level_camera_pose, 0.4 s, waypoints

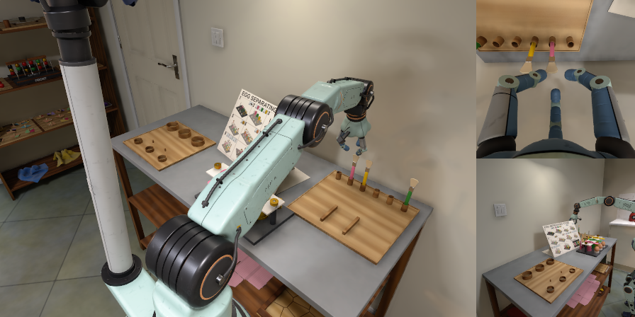R 407 597 950, 22 95 23, -26 -17 95, 34, tips 0 -25 146, 22 13 147, -22 13 147. Base. Camera 1596, -1 55 83, 100 2 0
R602649488522595523474483595034t500500500i500500500m500500500 B500500500

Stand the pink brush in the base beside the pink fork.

R604651488523595524474482595034t500499500i499499500
